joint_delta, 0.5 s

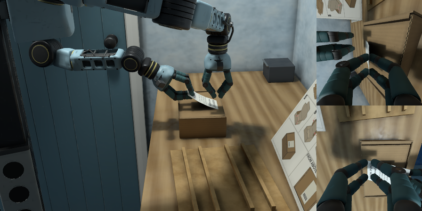R joints 73 18 -97 63 81 -72 -111, 542 -99 138, -1 0 -100, -93 37 1, 5, tips 18 -10 131, 19 11 131, -19 10 131, -19 -10 131. L joints -10 -5 -32 98 -22 -37 15, 476 -30 122, 76 -31 -57, -53 21 -82, 0, tips 19 5 130, 19 -6 131, -19 -6 130, -19 5 130. Torso joints 869. Base. Camera 0 -1131 610, 29 87 -40, 94 -33 -5

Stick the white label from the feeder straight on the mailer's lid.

R459400501373485532484501t500500500i500500500m500500500r500500500 L498499504474496513505500t500492496i500518490m500516491r500489495 B500500500
